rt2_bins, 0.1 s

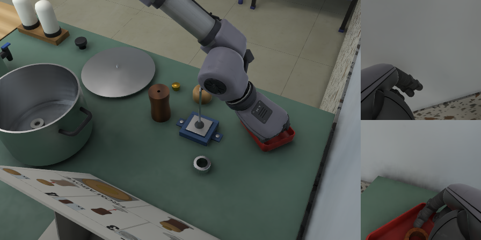R 531 -305 22, 12 34 -93, 89 -46 -5, 23, tips 15 19 124, 22 69 126, 5 45 63, -12 43 56, -28 41 51. L 637 -18 204, 0 0 -100, -100 0 0, 96, tips 15 12 123, 26 -105 124, 5 -106 125, -16 -106 122, -40 -102 103. Base. Camera 411 -810 644, -11 62 -78, 99 15 -2

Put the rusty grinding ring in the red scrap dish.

0 128 128 137 128 128 128 186 128 126 128 128 129 128 128 128 128 128 128 128 128 128 128 128 128 128 128 128 128 0 128 128 128 128 128 128 128 128 128 128 128 128 128 128 128 128 128 128
